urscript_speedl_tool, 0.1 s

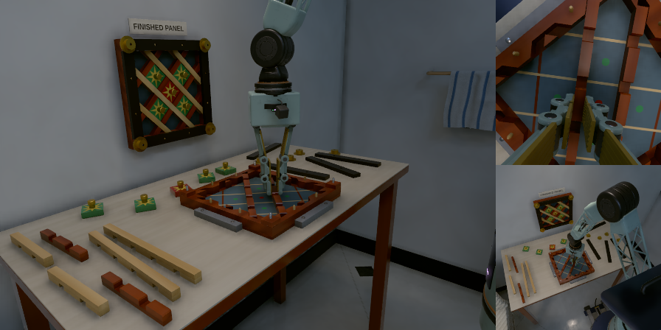R 58 318 857, 0 100 0, -100 0 -7, 15. Base. Camera 359, -1 29 96, 100 3 0

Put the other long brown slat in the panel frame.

speedl(in_tool([0.000, 0.000, 0.011, 0.00, 0.00, 0.00]), a=5)
rq_move(255)
set_base([0.000, 0.000, 0.00])
